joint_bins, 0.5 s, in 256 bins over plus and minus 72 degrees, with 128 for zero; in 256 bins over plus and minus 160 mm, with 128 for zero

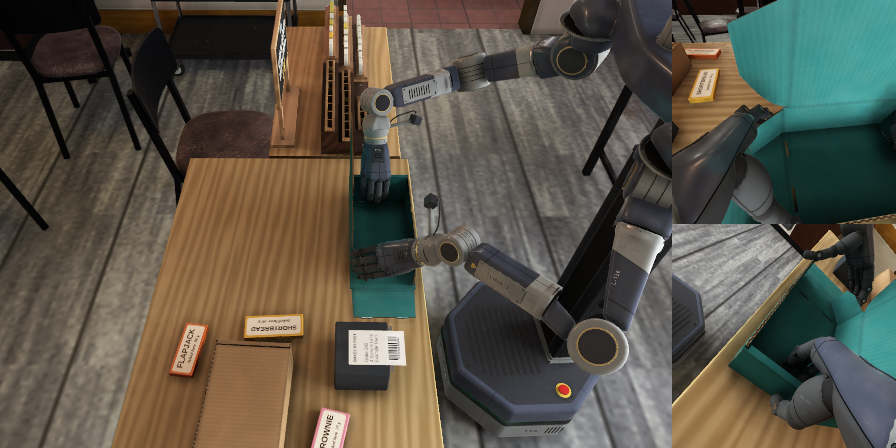R joints 40 57 -75 69 81 -79 -69, 513 -162 831, 0 -13 -99, 0 99 -13, 29, tips 16 34 123, 21 77 126, 4 78 125, -12 77 122, -28 75 109. L joints 55 54 -100 97 38 -42 74, 516 75 857, 1 -59 -81, -99 -13 8, 96, tips 12 34 108, 21 -130 108, 4 -131 108, -13 -131 104, -31 -125 83. Torso joints 587. Base. Camera 667 824 1843, -2 -65 -76, -100 3 0

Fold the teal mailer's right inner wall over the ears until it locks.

133 122 137 120 142 125 110 60 128 130 127 128 127 128 128 127 128 127 127 127 128 126 128 128 128 128 128 128 128 128 255 130 130 128 128 128 127 128 128 128 128 128 128 128 128 128 128 128 128 128
